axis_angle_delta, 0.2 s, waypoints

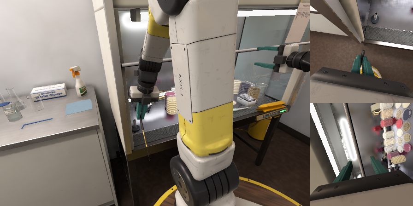R 724 9 488, 71 70 -10, -7 -7 -99, 61. L 319 454 285, 7 26 -96, 66 -74 -15, 9. Camera -197 146 671, 80 37 -48, 40 -91 -2

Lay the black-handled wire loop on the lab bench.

right position: 0.0 0.0 0.0
left position: -2.9 1.2 -1.1; rotation: -0.63 0.31 -0.71 9.6; gripper: 0.1
